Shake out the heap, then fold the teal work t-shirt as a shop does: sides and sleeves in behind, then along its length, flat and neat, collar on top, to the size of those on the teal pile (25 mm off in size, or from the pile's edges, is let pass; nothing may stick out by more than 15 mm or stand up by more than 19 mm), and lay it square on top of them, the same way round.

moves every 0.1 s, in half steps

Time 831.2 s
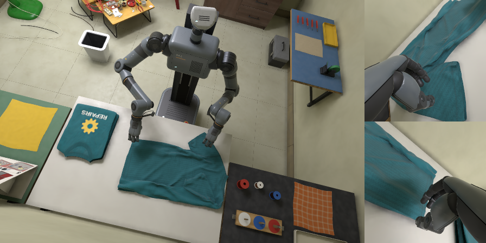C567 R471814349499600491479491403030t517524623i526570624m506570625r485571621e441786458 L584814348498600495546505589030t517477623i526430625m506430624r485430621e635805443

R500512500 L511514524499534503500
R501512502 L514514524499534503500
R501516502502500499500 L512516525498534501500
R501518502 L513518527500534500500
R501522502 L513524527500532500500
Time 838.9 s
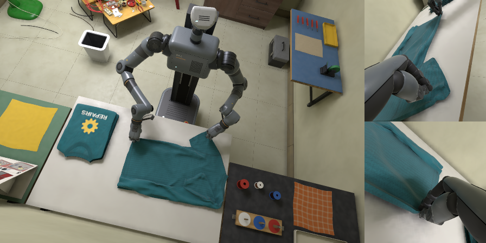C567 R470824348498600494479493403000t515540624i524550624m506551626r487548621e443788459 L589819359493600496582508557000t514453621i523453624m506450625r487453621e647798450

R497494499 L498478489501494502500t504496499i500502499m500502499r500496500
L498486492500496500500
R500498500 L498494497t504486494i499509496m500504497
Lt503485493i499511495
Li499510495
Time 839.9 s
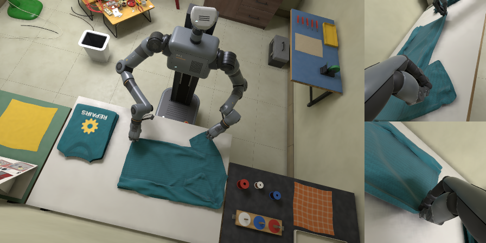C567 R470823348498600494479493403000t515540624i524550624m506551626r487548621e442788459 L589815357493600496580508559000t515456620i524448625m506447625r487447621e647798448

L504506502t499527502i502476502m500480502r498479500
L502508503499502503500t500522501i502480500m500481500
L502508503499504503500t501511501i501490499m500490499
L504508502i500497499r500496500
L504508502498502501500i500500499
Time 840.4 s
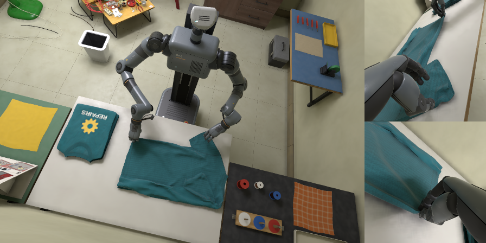C567 R470823348498600494479493403000t515540624i524550624m506551626r487548621e442788459 L589817358491599495581510557042t515482622i526424626m506424626r485427621e647798450

L502508503497502502500t501499500m500500499
L502508503497504502500i500501500m500501499
L502508503
L504508502499502503500t501499501i500501500
L503508501499504503500i500501500m500501500
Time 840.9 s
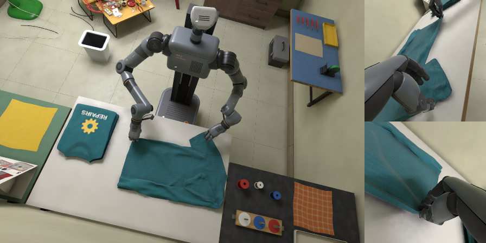C567 R470823348498600494479493403000t515540624i524550624m506551626r487548621e442788459 L590819358489599493583513555041t516482623i526425625m506425625r485426621e647798453

L501506502
L501504502
hold
hold
hold
L501502502
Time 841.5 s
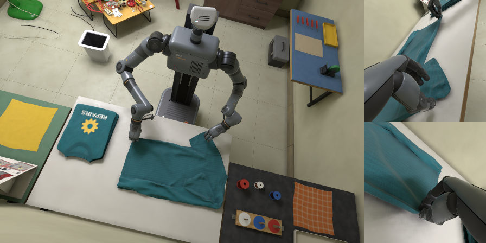C567 R470823348498600494479493403000t515540624i524550624m506551626r487548621e442788459 L590820359488599493583514554039t516481624i526425625m506426625r485426621e647798453

L501506502
L502510503
L502510503498502501500
L501510502
L501508502
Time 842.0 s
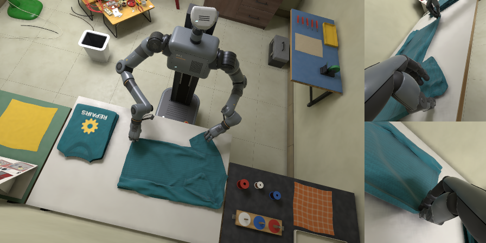C567 R470823348498600494479493403000t515540624i524550624m506551626r487548621e442788459 L591823359488599492584515553039t516481624i526425625m506426625r485426621e647798455

L501510502
L500510500
L500510500
L500510500
L500510500
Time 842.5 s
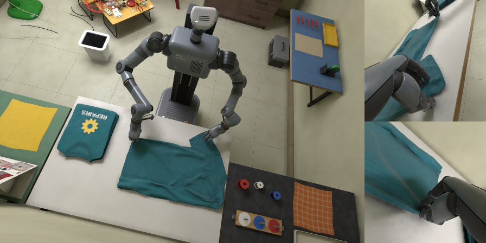C567 R470823348498600494479493403000t515540624i524550624m506551626r487548621e442788459 L591826359488599492584514553039t516481624i526425625m506426625r485426621e647798456

L500508500
L500508500
L500500500
hold
Lt501500500
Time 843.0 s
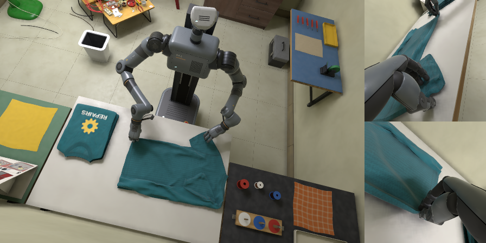C567 R470823348498600494479493403000t515540624i524550624m506551626r487548621e443788459 L591826359488599492584514553039t517481624i526425625m506426625r485426621e647798456

hold
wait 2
Lt500495500i499506500m500505500r501506500
L497500499
L496500498i499507500m500506500r501506500
L496500498t500496500i499507500m500505500r501506500
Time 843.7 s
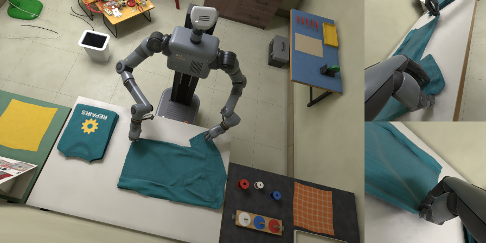C567 R470823348498600494479493403000t515540624i524550624m506551626r487548621e442788459 L590826359488599492584514553029t517476624i525432625m506431625r486432621e646798455

L496500498t500496500i499507500m500506500r501506500
L496500498t500496500i499507499m500506500r501506499
L496500498t500496500i499507499m500506500r501506499
L495502499t500496500i499506500m500506500r501506500
Lt500495500i500505500m500506500
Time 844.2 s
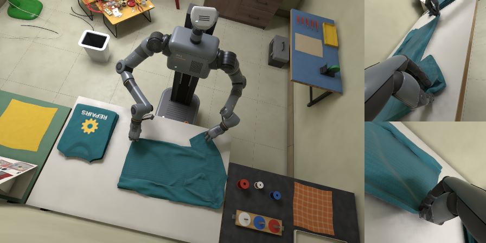C567 R470823348498600494479493403000t515540624i524550624m506551626r487548621e442788459 L589826359488599492584515553013t517471624i524442625m506440625r486441621e646799454

L496500498t500495500i499505500m500506500r500505500
Lt500495500i499506500m500506500r500506500
L499502498t500495500i499506500m500506500r500505500
L497502499t500494500i499506499m500506500r500506500
L497500499t500494500m500505500
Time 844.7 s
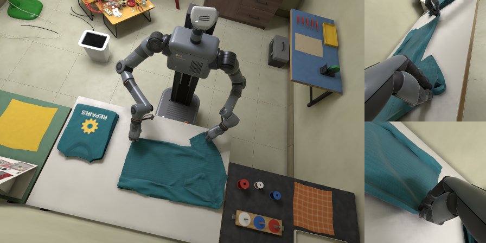C567 R470823348498600494479493403000t515540624i524550624m506551626r487548621e442788459 L589826358488599492584515553000t517465624i524449625m506449626r487449621e646799454

Lt500492499m500504499
Lt501488497i500506498m500505498
Lt503472489i499515494m500510495r500501500
Lt506458478i498522488m500514491
Lt507456475i498523487m500515491
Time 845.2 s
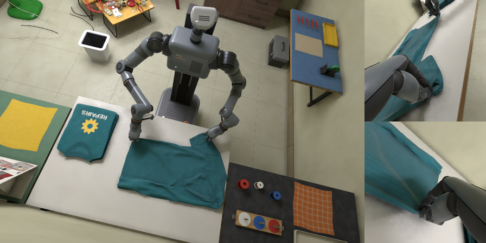C567 R470823348498600494479493403000t515540624i524550624m506551626r487548621e442788459 L588827358488599492584514553000t515461624i523456623m506449626r487452621e646799454

hold
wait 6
L500494500
L502486499
L502476496502498499500
L502470496502496499500
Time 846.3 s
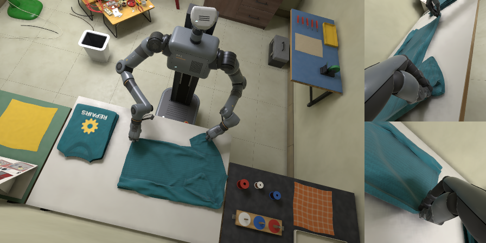C567 R470823348498600494479493403000t515540624i524550624m506551626r487548621e442788459 L589824358488599493583514553000t515460624i523455623m506449626r487453621e646798453

L502470496500494500500
L501470495500490500500
L500470493500488500500
L500472493500488500500
L500478493500490500500
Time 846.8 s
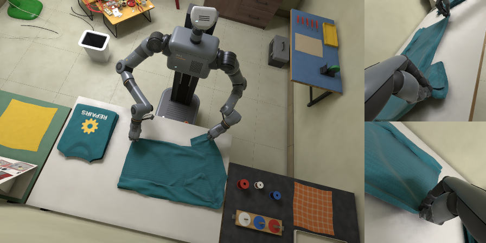C567 R470823348498600494479493403000t515540624i524550624m506551626r487548621e442788459 L589816356489599492578514561000t515460624i523455623m506449626r487452621e646798451

L500484493500494500500
L501492497
L500498500
hold
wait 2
R499496498 L500488496500494500500
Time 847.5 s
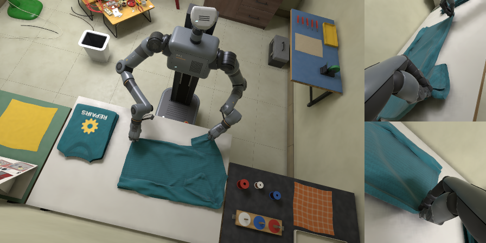C567 R470823348498600494479493403000t515540624i524550624m506551626r487548621e442788459 L589814355489599492577514563000t515460624i523455623m506449626r487452621e646798450

R499494498 L498474489500490500500
R498492497 L497462483500486500500
R499490494502500499500 L496454477499484498500
R498488492 L496454472499482498500e490504462
R499490494 L496456470498482501500
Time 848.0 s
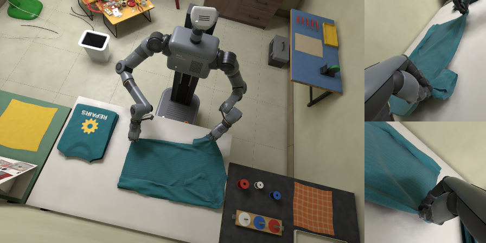C567 R470820347499600494478494403000t515540624i524550624m506551626r487548621e442787457 L589803350491599490567513573000t515460624i523455623m506449626r487452621e645799442

R497492495 L496458470498482501500
R496490493502500499500 L495460468500482500500
R497490490 L493462465500482500500
R498492489 L494466462500480500500
R497494490 L492468458500480500500
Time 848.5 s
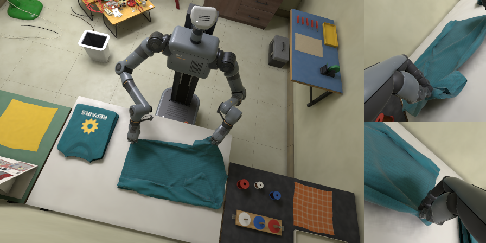C567 R469818345499600495478495402000t515540624i524550624m506551626r487548621e442786454 L587793340493599489554514583000t515460624i523455623m506449626r487452621e642798429

R497494490502500499500 L491468457498480501500
R497494490 L491472457497482499500
R497494490 L492476454499482498500
R498494489503500501500 L491482452500480500500
R497496488 L491484452498478501500
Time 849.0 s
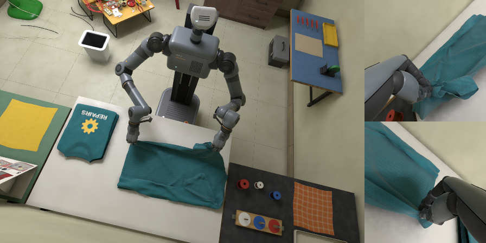C567 R468817342499600497478497402000t515540624i524550624m506551626r487548621e443785451 L585786327495599487537514592000t515460624i523455623m506449626r487452621e638794415

R497496488504500500500 L490488450498478501500
R497498488 L490490450500480500500
R497498490502500499500 L491492461500484500500
R499500494502500499500 L494496473500490500500
L497498488498494501500
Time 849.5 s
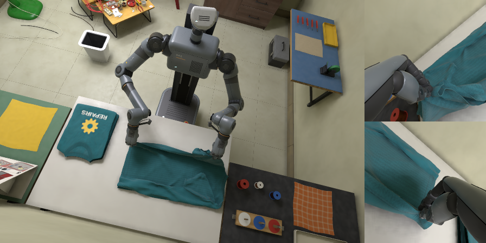C567 R468816339500600500478500402000t515540624i524550624m506551626r487548621e443784448 L583784316497599487522514596000t515460624i523455623m506449626r487452621e632791405

R500498500 L501498497497498499500
hold
hold
hold
hold
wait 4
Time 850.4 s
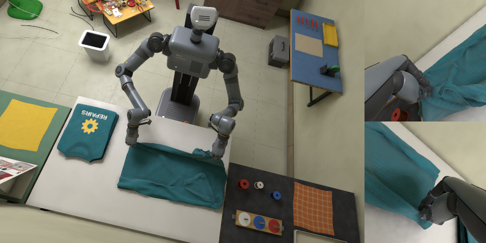C567 R468816339500600500478500402000t515540624i524550624m506551626r487548621e443784447 L583784315498599486521515597000t515460624i523455623m506449626r487453621e632791405

R501500497502500499500 L497502488503494501500
R499500494504500500500 L495504475505490501500
R497502490506500499500 L491506461507486500500
R498504489506500499500 L488508451506480499500
R497502488506500499500 L487510450506478499500
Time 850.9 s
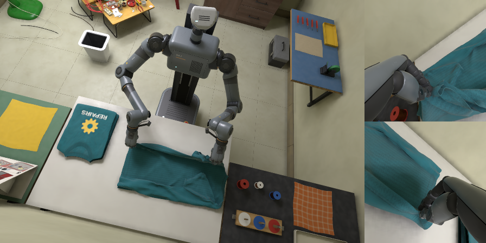C567 R467817337501600504478504402000t515540624i524550624m506551626r487548621e444783444 L581785308499600490510510599000t515460624i523455623m506449626r487453621e627788399

R497500488508500498500 L489508453507480500500
R498502492506500499500 L492504463506484499500
R499500494 L494504473504488500500
R499502498502500499500 L497502488
hold
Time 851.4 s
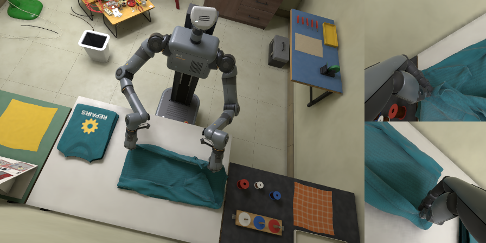C567 R467817335502600508479509403000t515540624i524550624m506551626r487548621e445782441 L579787299500600496497504600000t515460623i523455623m506449626r487453621e620784392

hold
hold
R500498500
hold
R501500502
R500500504 L502500503 B502500500
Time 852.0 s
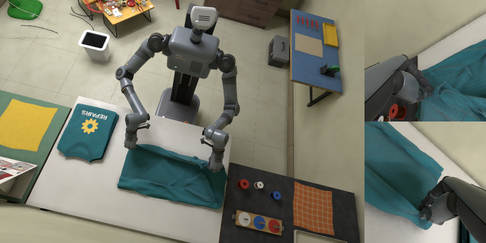C567 R467817335502600508479509403000t515540624i524550624m506551626r487548621e445782441 L579787299500600495497505600000t515460623i523455623m506449626r487453621e620784392

R502500508 L502500508 B504500500
R503500512 L503500512 B506500500
R504502516 L504502514 B508500500
R505500520 L504500519 B510500500
R506500522 L506500522 B511500500
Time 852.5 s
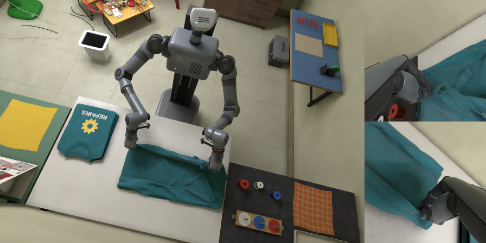C567 R467817336502600508479509403000t515540624i524550624m506551626r487548621e443783440 L579787299500600495497505600000t515460623i523455623m506449626r487453621e621786391

R505500525 L508500526 B513500500
R506500527 L507498528 B514500500
R507500528 L505500529 B515500500
R508500530 L505500529 B515500500
R508500530 L508500530 B515500500
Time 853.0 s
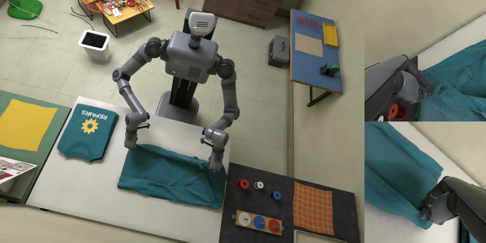C567 R467817336502600508478508403000t515540624i524550624m506551626r487548621e440784439 L579787299500600495497505600000t515460623i523455623m506449626r487453621e622789388

R508500530 L508500530 B515500500
R508500530 L508500530 B516500500
R507500528 L507500528 B515500500
R506500527 L506502527 B514500500
R505500525e489496518 L505500525 B512500500
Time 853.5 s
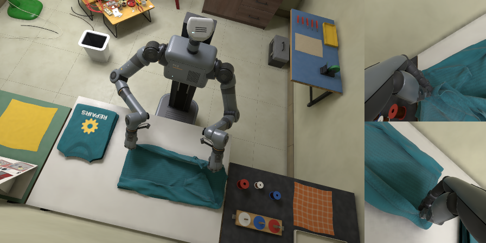C567 R467817335502600508478509403000t515540624i524550624m506551626r487548621e436785437 L579787299500600495497505600000t515460623i523455623m506449626r487453621e623792385

R506498522 L506498522 B511500500
R505500518 L506498519 B509500500
R504500514 L504500516 B507500500
R503500512 L503500510 B505500500
R502498508 L501498506 B504500500
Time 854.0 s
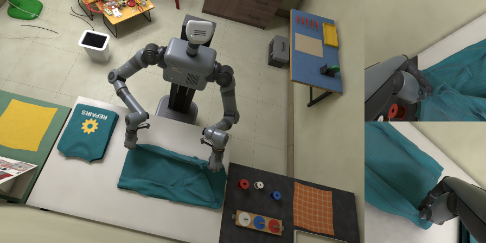C567 R467817336502600508479509403000t515540624i524550624m506551626r487548621e433785437 L579787299499600495497505600000t515460623i523455623m506449626r487453621e623794383

hold
hold
hold
hold
hold
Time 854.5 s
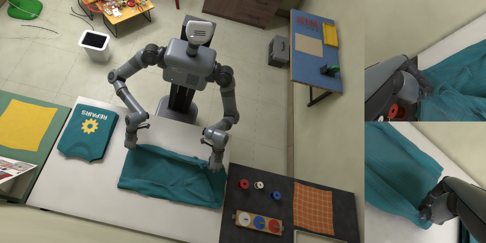C567 R467817335502600508479509403000t515540624i524550624m506551626r487548621e433785436 L579787299500600495497505600000t515460623i523455623m506449626r487453621e623794382

hold
hold
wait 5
R499500498502500499500 L498506489503494501500
R500502496504500500500 L496514477504488500500
R499504491506500499500 L494520466507484500500
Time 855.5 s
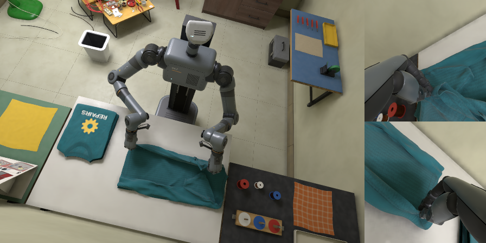C567 R467817335503599511479511403000t515540624i524550624m506551626r487548621e433785435 L578789296500600498491502600000t515460623i523455623m506449626r487453621e621793381

R498504489508500498500 L493528460510480501500
R498506489509500499500 L492532458510476501500
R498506489509500499500 L493532460508476502500
R497506490509500499500 L493534465508480502500
R498506489508500498500 L494538466508482502500
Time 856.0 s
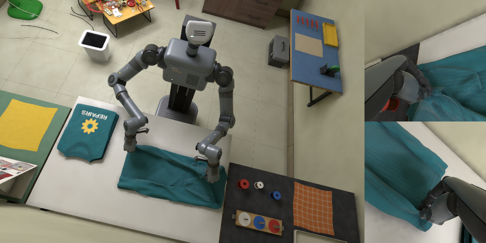C567 R466819332504598519479519404000t515540624i524550624m506551626r487548621e435784430 L576798285498600507471492596000t515460623i523455623m506449626r487453621e613790374

R499508491510500497500 L494542469508482502500
R498506492508500498500 L495540471508484502500
R498506492506500499500 L495534480505488501500
R500504496504500500500 L497522488503492501500
L500512496501496502500
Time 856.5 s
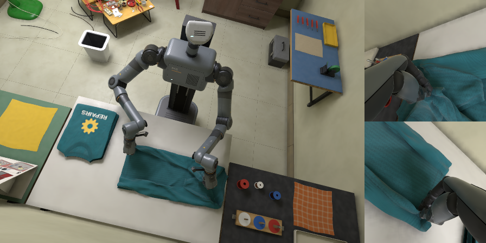C567 R466820330505597525479526406000t515540624i524550624m506551626r487548621e436784425 L575807280495599513461486591000t515460623i523455623m506449626r487453621e608789370

R500500500
hold
L500498500
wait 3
R497500499502500499500 L500506496500498500500
R498502497504500500500 L502512492503494501500
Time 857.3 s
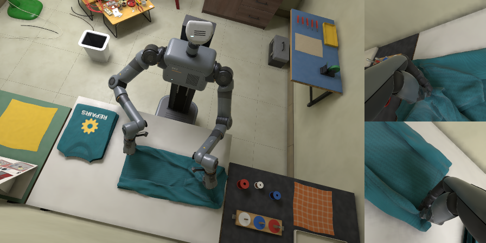C567 R466821330506597525479526406000t515540624i524551624m506551626r487548621e436783425 L575807279494599513460486591000t515460623i523455623m506449626r487453621e607789370

R498504492506500499500 L502518487504492502500
R498504492506500499500 L504524486504492502500
R498504492506500499500 L505528488504492502500
R498504492506500499500 L503526489504492502500
R498504492506500499500 L503526489504492502500
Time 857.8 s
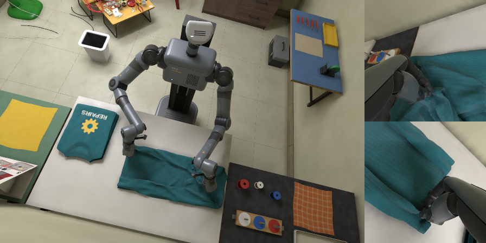C567 R465822328507595531479532407000t515540623i524551624m506551626r487548621e437783421 L576814276491598516454482587000t515460623i523455623m506449627r487453621e605788369

R498506492506500499500 L504526491503494501500
R498508492506500499500 L505528493503494501500
R498508492506500499500 L505526493504494502500
R499506494 L504522495
R500504496502500499500 L503514498501496502500
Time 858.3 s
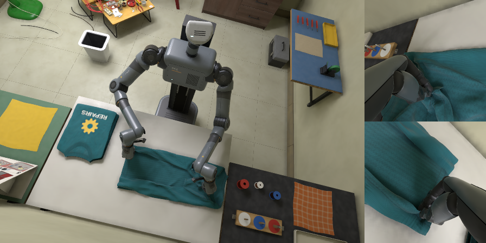C567 R465823327508593536480537409000t515541623i524551625m506551626r487548621e439782417 L577820274489598519450478584000t515460623i523455623m506449627r487453621e603787368

R499502498502500499500 L502506499
L502500499
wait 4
Rt508540477i498478488m500484491 Lt508461478
Rt506529485i499486492m500491493r500505500 Lt506472486i499511494m500509493r500495500
Rt503506496i500504499m500505497r499514501 Lt503494497i501494500m500496497r499489501
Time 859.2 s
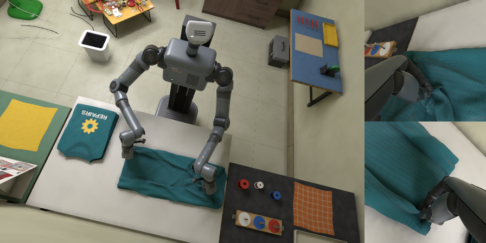C567 R465824326508593537480538410000t515541623i524551624m506552626r487549621e439782417 L577822274488597519449478583000t515459623i523454623m506448626r487451621e603787368

Rt502488500i501516501m500514499r499516500 Lt502511500i502483502m500489498r499485501
Rt502484501i501515500m500514499r499510500 Lt502515501i502482501m500487499r499491499
Rt501484502i501512500r499507499 Lt502515501i501485501m500489500r499492499
Rt500493501i500503500m500503500 Lt500506500i501494500m500496500
Rt500499500 Lt500501500i500499500
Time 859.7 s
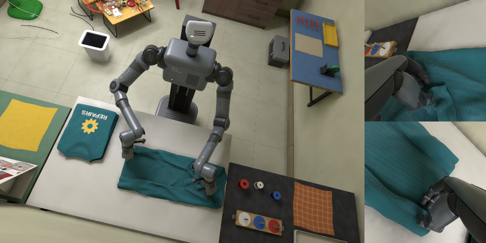C567 R465824326508593537480538410025t517526624i525568624m506567624r486566621e439782417 L577822274488597519449478583023t517473623i525434625m506434624r486435621e603787368

hold
hold
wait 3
R498492489494500501500 L506496487498500497500
R497484479486500504500 L512490477494502494500
R499468475480500505500 L513474479489510493500
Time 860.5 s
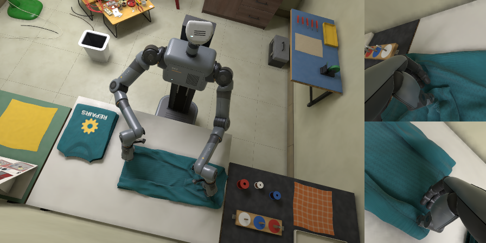C567 R464822324507594532480533408023t517527623i525567625m506567624r486567621e439782417 L578821271490598517449481584022t517473623i525434625m506434624r486434621e603786367

R505456476476500507500 L512460484484518493500
R511450482475500505500 L509452492484524493500
R517454490477500504500 L506454499487528494500e534498506
R523464496481500504500 L500464504491532496500e535502510
R530472496486500504500 L500476512493534500500e534506515
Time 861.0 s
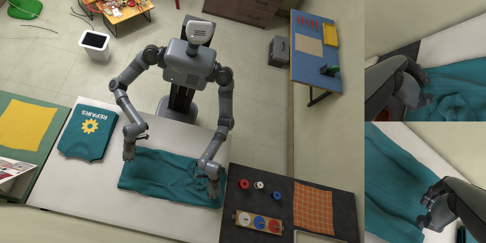C567 R468811319503599511479512403023t517527623i525567625m506567624r486567621e438782419 L581810269499600506469494595022t517473623i525434625m506434624r486434621e610786368

R538478499490500503500 L501480518494536501500
R546480499490500503500 L504482523496536500500
R550482499489500502500 L504484528496534500500
R550484499489500502500 L504486530496534500500
R553488500489498502500 L501488534496536500500
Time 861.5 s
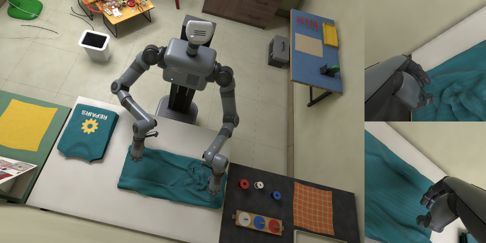C567 R478805318500600502478502402023t517527623i525567625m506567624r486567621e441783416 L581805274499600501499499600022t517473623i525434625m506434624r486434621e620788375

R553490500489500502500 L503490533496536500500
R551492501490500503500 L502494531496536500500
R550496499492500502500e514504485 L503496529496536500500
R547500498494500501500 L501500530498536501500
R546500499494500501500 L501500530500536500500
